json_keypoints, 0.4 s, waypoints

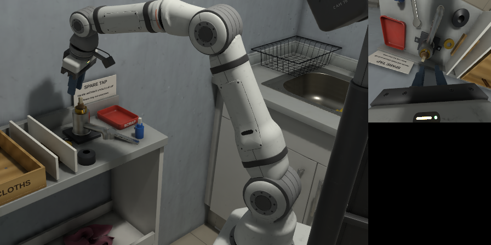R 684 -82 172, 30 -11 -95, -6 99 -13, 26. Camera -69 909 724, 33 -82 -47, -91 -41 7
{"arm": {"points": [648.3, -69.1, 285.5, 685.2, -104.8, 174.6, 682.3, -59.5, 168.5]}}

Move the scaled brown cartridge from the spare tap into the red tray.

{"arm": {"points": [636.5, -87.5, 262.6, 676.8, -127.5, 154.4, 692.0, -84.3, 153.9]}}
